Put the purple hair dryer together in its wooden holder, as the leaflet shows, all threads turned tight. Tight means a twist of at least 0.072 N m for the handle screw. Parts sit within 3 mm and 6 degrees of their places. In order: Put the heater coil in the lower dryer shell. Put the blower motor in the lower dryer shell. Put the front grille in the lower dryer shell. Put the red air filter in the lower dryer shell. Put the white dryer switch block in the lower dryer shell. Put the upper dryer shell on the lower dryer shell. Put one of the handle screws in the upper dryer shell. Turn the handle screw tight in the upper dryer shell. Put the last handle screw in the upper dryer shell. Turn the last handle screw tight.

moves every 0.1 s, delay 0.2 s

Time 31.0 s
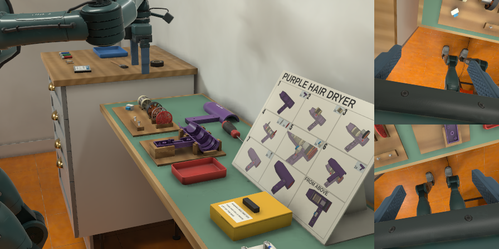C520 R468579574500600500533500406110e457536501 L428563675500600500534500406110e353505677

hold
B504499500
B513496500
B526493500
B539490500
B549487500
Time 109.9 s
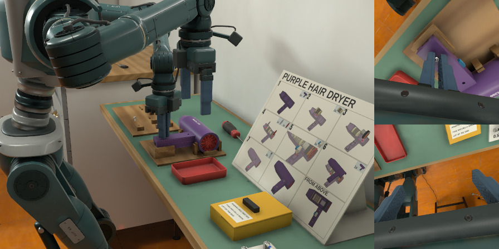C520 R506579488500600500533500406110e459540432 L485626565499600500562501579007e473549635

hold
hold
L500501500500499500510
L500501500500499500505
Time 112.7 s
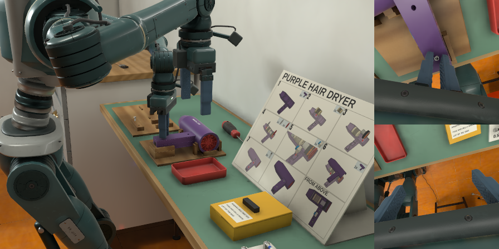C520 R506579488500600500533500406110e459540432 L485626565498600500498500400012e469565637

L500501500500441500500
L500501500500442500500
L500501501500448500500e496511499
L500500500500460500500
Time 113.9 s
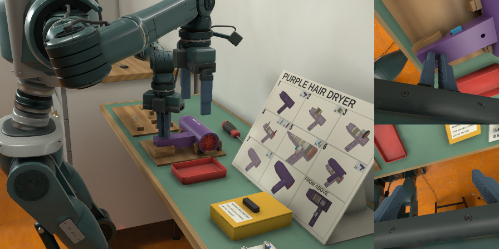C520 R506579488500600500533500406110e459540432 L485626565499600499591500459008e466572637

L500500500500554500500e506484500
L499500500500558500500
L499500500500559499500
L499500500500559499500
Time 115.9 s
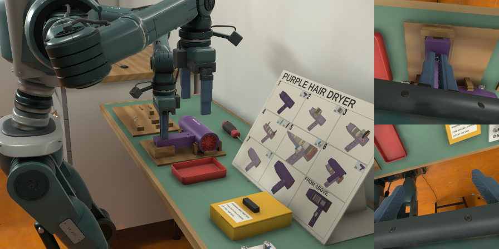C520 R506579488500600500533500406110e459540432 L485626565499600500487500599008e473551635

L500501500500552500500
L500500500499540500500
L500500500500526500500
L500500500500512500500
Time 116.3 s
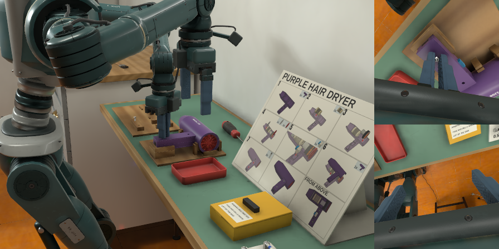C520 R506579488500600500533500406110e459540432 L485626565499600500567501575008e473549635

hold
hold
L500500500500500500510
L500500500500500500505
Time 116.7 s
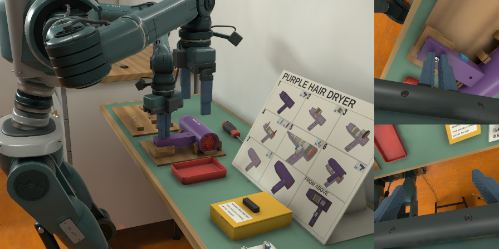C520 R506579488500600500533500406110e459540432 L485626565499600500574501567008e473549635

hold
hold
L500500500500498500500e501496498
L500500500500489500500
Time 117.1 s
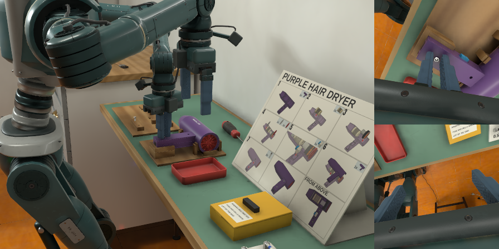C520 R506579488500600500533500406110e459540432 L485626565499600500574501567013e473549635

L500500500500477500500
L500500500500464501500
L500500500500455501500
L500500500500459500500
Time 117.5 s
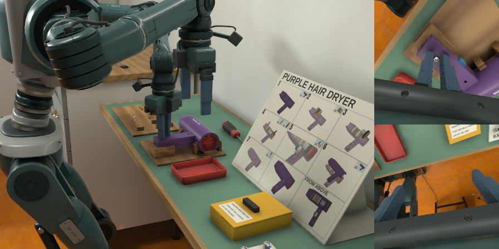C520 R506579488500600500533500406110e459541432 L485626565499600500549501587013e473549635

L500500500500470500487
L500500500500484500500
L500500500
hold
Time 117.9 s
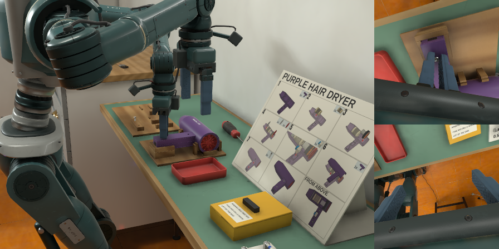C520 R506579488500600500533500406110e459541432 L485626565499600499505501600008e473551635

L500500500500502500500
L500500500500511500500e501494498
L500500500500523500500
L500500500500537500500
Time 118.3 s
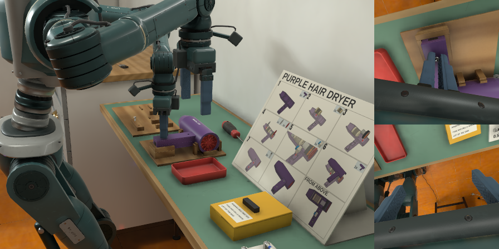C520 R506579488500600500533500406110e459541432 L485626565499600500507501600007e473551635

L500500500500545500500
L500500500500540499500
L500500500500529500500
L500500500500516500500
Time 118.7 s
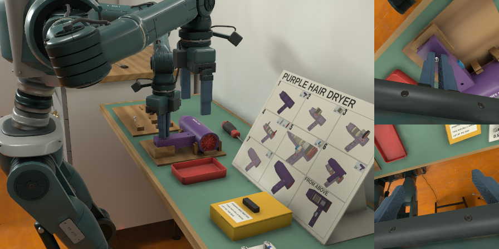C520 R506579488500600500533500406110e459540432 L485626565499600500558501581008e473549634

hold
L500500500499501500500
hold
L500500500500500500500
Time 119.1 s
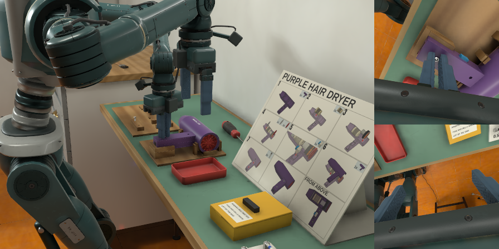C520 R506579488500600500533500406110e459540432 L485626565499600500574501567008e473548634

L500500499500500500510
L500500499500500500505
hold
hold
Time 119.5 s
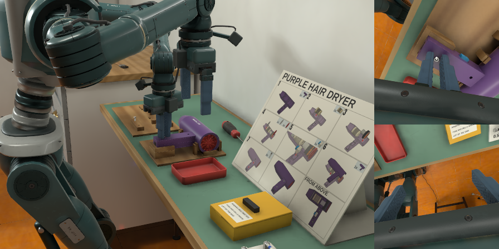C520 R506579488500600500533500406110e459540432 L485626565499600499574501567016e473548635

L499499501
L499492503
L498485506500497500500
L492483518500485500500
L487485530500470500511e489488532
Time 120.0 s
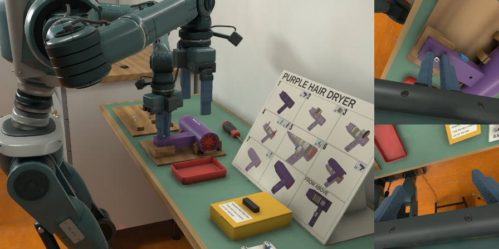C520 R506579488500600500533500406110e459540432 L485624565499600499574501568013e473546636

L485490536500457500500e486489535
L485496535500450500500
L485498534500446501500
L485498534500445501500
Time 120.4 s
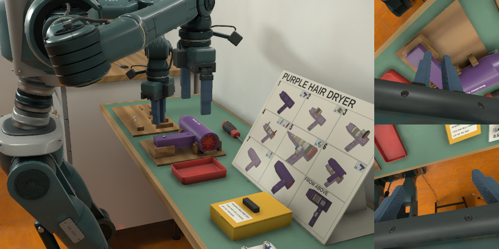C520 R506579488500600500533500406110e459540432 L479618578500600499532501595024e467542651

L485500535500445500500
L485501534501446500500e476500531
L485502534500446501500
L486503534500445501500
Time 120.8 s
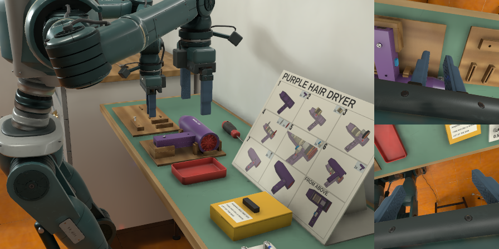C520 R506579488500600500533500406110e459540432 L472618593500600499453501588024e457544665

L485504535500445501500
L485504534501446500500
L485505534501446500500e463503525
L485506534500447500500e461503521
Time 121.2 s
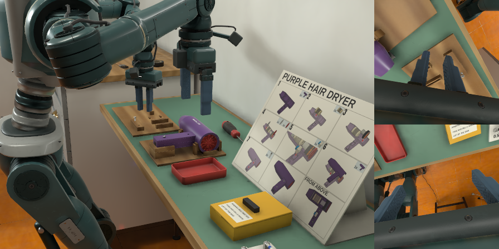C520 R506579488500600500533500406110e459540432 L466619608500600499403500525024e442546678

L485508534500455500500e459504519
L486510532500466501500
L490510523500480501500
L494509513501492500500
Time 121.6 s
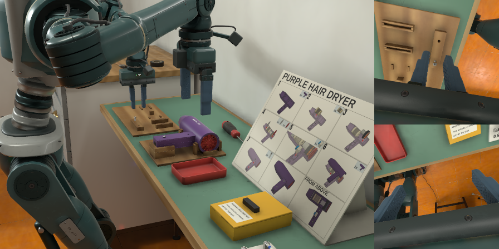C520 R506579488500600500533500406110e459540432 L459622622500600500411500455024e424548687

L498505506
L499501502500500500500
L500500500
hold
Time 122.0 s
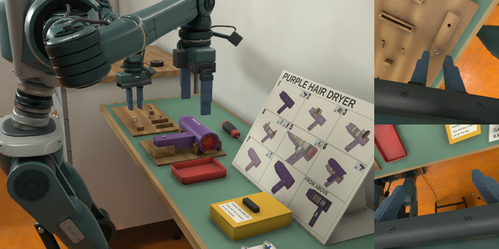C520 R506579488500600500533500406110e459540432 L457625627500600500417500444024e420549688

L500501499
L500505500
L499511500
L499515500
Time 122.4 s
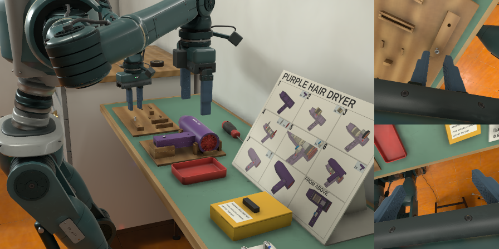C520 R506579488500600500533500406110e459540432 L457625627500600500417500444024e420549688

L500516500
L500513500
L500508500500500500476
L500504500
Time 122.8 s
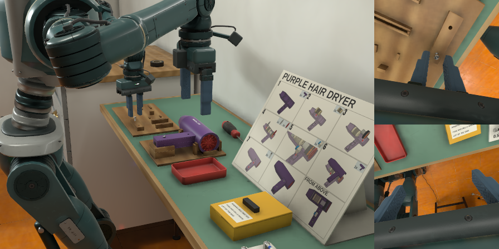C520 R506579488500600500533500406110e459540432 L457632627499600500417500444024e421552688

L500502500
hold
hold
hold
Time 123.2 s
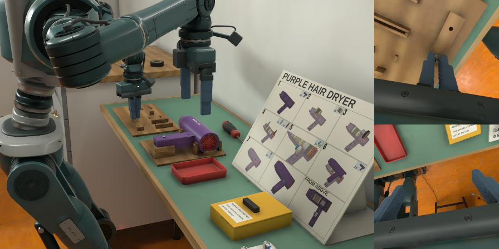C520 R506579488500600500533500406110e459540432 L457633627500600500417500444008e421553687

hold
L500491500
L501481499
L507476491500495500500
L514476482500488500500e525491492
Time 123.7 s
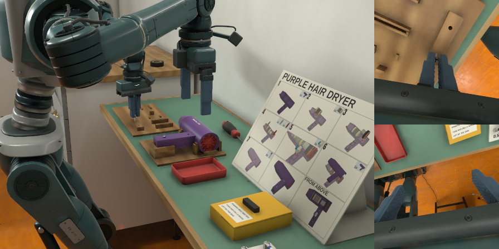C520 R506579488500600500533500406110e459540432 L457631627500600500417500444008e420552688

L524478472500472500500
L530482464500456500500
L532486459499448500500
L532489459499446500500e545506469
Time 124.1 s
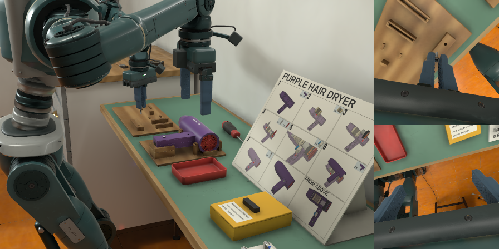C520 R506579488500600500533500406110e459540432 L466620616499600501446500416008e435550682

L532491460499445499500e541505467
L533493460500444499500e537507466
L533495460499444500500e534508462
L533496459499444499500e531507460
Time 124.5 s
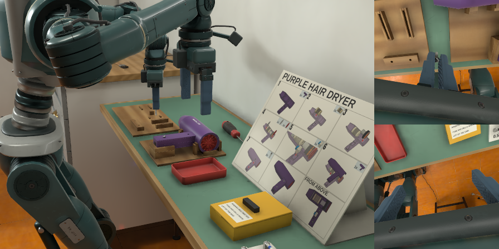C520 R506579488500600500533500406110e459540432 L478616601499600500514501401008e450552671

L532499459500444499500e527509459
L531501461500447499500e523509459
L529504465500458499500e518509462
L525507470499471499500e513508467
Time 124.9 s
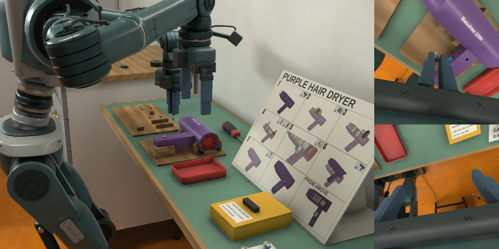C520 R506579488500600500533500406110e459540432 L495615581499600501588501453008e466556649

L517510480499484499500e508505477
L509511490500494499500e503505488
L503507497
L501502500500500500500
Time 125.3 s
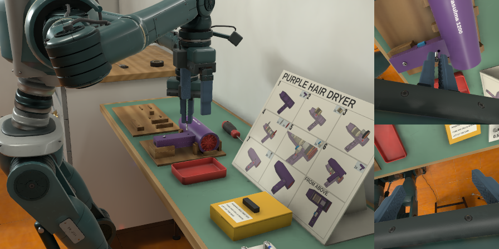C520 R506579488500600500533500406110e459540432 L502619571499600500598501479008e470559638

hold
L500500501
hold
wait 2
L500500501
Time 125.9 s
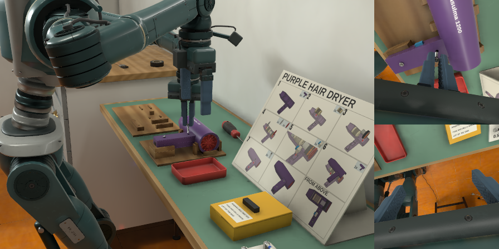C520 R506579488500600500533500406110e459540432 L503620571499600500598501479008e470559638

hold
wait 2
L501502500500495500500
L501505500499490500500
L501505499
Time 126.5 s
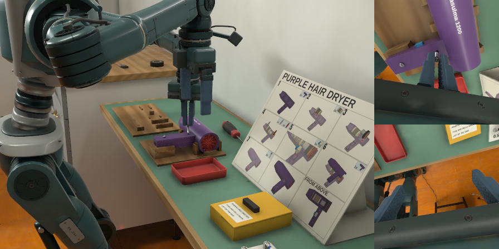C520 R506579488500600500533500406110e459540432 L503620572499600500598501479008e470559638

L500504500500498500500
hold
hold
L500501499
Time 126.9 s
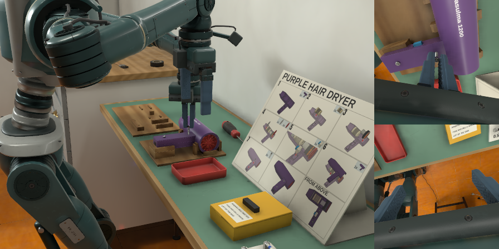C520 R506579488500600500533500406110e459540432 L503622572499600500599501489008e470561638

hold
L500501500
L500503500
L500507500
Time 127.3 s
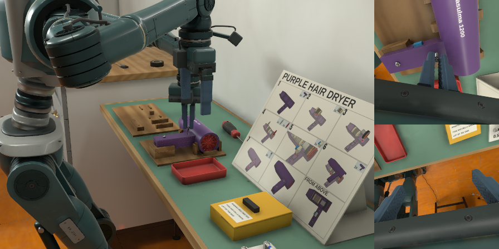C520 R506579488500600500533500406110e459540432 L503622571499600500599501488008e470561638

L500509500
L500509500
L500507500
L500505500500502500500
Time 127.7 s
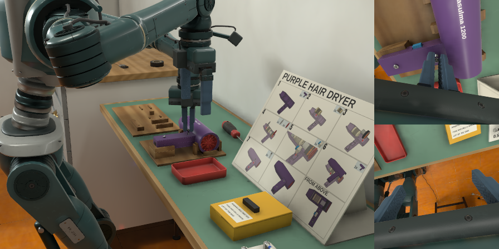C520 R506579488500600500533500406110e459540432 L503625572499600500599501488008e469563638

L500503500500512500500
L500503500500525500500
L500503500500540500500e502493500
L500503500500552500500
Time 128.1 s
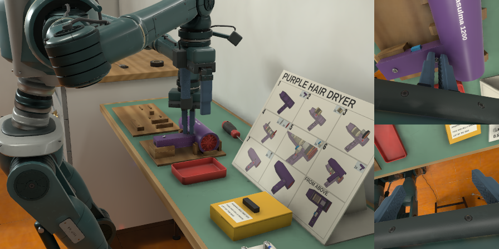C520 R506579488500600500533500406110e459540432 L503626572499600500597500476008e469563637

L500503500500557500500
L500503500500558500500
L500503500500559500500e503492498
L500502500500559500500
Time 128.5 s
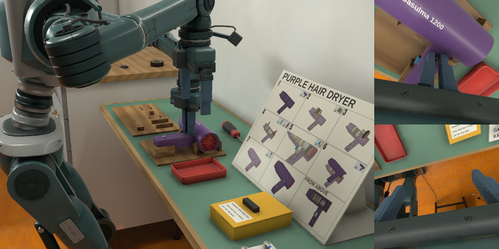C520 R506579488500600500533500406110e459540431 L503626571499600499554500416008e470560637

L499502500501559500500
L499502500501559500500
L499502500500559500500
L499502500500559500500e502494498
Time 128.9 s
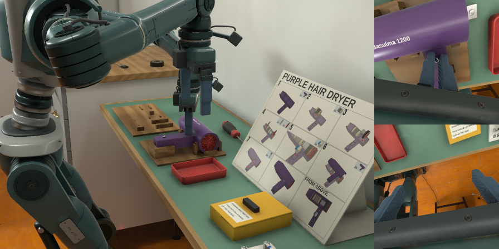C520 R506579488500600500533500406110e459540432 L503626571499600500470499405008e471557637

L499502500500559500500
L499502500500558500500
L499501501500559500500e501494500
L499501501500559500500
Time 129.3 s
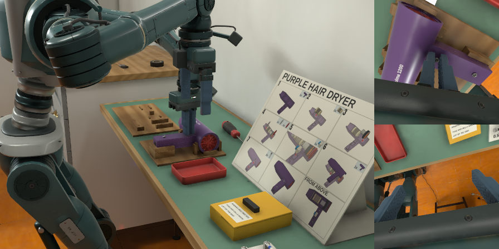C520 R506579488500600500533500406110e459540432 L503626571499600499412499452008e471555637

L499501500500558499500
L499501500500558499500
L500501500500558500500e501494499
L500501500500558500500
